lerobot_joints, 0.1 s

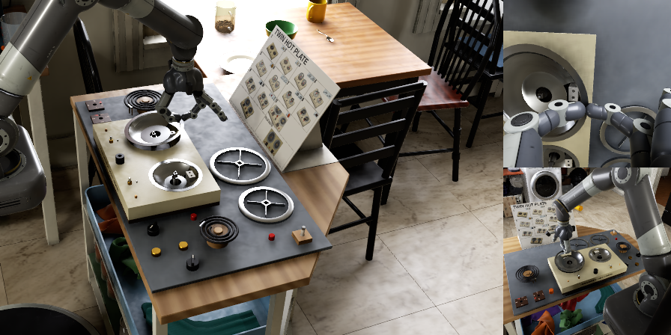R joints -3 31 15 99 -26 60 10, 599 140 971, 0 0 -100, 100 -7 0, 0, tips 0 -15 158, 30 117 164, 0 8 159, -30 118 162. Torso joints 765. Base. Camera -41 -1405 2050, 40 70 -59, 89 -45 8
{"j1.pos": -3.2, "j2.pos": 30.8, "j3.pos": 14.6, "j4.pos": 99.2, "j5.pos": -25.6, "j6.pos": 60.1, "j7.pos": 9.8, "grip.pos": 0, "thumb_x.pos": 0.0, "thumb_y.pos": -14.7, "thumb_z.pos": 158.1, "index_x.pos": 30.3, "index_y.pos": 116.8, "index_z.pos": 163.9, "middle_x.pos": 0.0, "middle_y.pos": 8.2, "middle_z.pos": 159.2, "ring_x.pos": -30.3, "ring_y.pos": 117.8, "ring_z.pos": 162.2, "t1.pos": 764.7, "forward.pos": 0.0, "left.pos": 0.0, "turn_left.pos": 0.0}

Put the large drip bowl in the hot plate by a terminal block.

{"j1.pos": -3.3, "j2.pos": 31.5, "j3.pos": 14.5, "j4.pos": 99.4, "j5.pos": -25.5, "j6.pos": 59.0, "j7.pos": 10.2, "grip.pos": 0, "thumb_x.pos": 0.0, "thumb_y.pos": -11.5, "thumb_z.pos": 155.4, "index_x.pos": 30.3, "index_y.pos": 119.9, "index_z.pos": 161.1, "middle_x.pos": 0.0, "middle_y.pos": 6.1, "middle_z.pos": 159.0, "ring_x.pos": -30.3, "ring_y.pos": 117.9, "ring_z.pos": 162.1, "t1.pos": 764.7, "forward.pos": 0.0, "left.pos": 0.0, "turn_left.pos": 0.0}
